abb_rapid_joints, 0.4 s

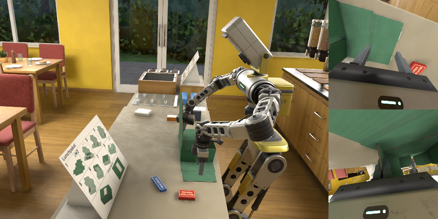R joints 29 67 -62 107 114 -28 -68, 400 -175 44, 31 76 -57, -93 38 -1, 2. L joints 83 67 -109 122 77 -66 56, 341 253 56, 0 -8 -100, 3 100 -8, 70. Torso joints 415. Base. Camera 540 1403 762, -2 -94 -34, -100 1 3
T_ROB_R: MoveAbsJ [29.0,67.2,-62.2,107.2,114.5,-27.6,-68.5], vmax, fine, tool0;
T_ROB_R: g_MoveTo 2.2;
T_ROB_L: MoveAbsJ [83.4,66.8,-109.2,121.7,76.5,-66.4,55.6], vmax, fine, tool0;
T_ROB_L: g_MoveTo 70.4;
Set_torso [415.5];
Set_base [0.0,0.0,0.0];

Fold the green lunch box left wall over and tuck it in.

T_ROB_R: MoveAbsJ [29.0,66.9,-62.4,106.8,114.3,-27.9,-68.4], vmax, fine, tool0;
T_ROB_R: g_MoveTo 0.0;
T_ROB_L: MoveAbsJ [81.9,68.4,-109.7,119.9,76.0,-64.3,52.5], vmax, fine, tool0;
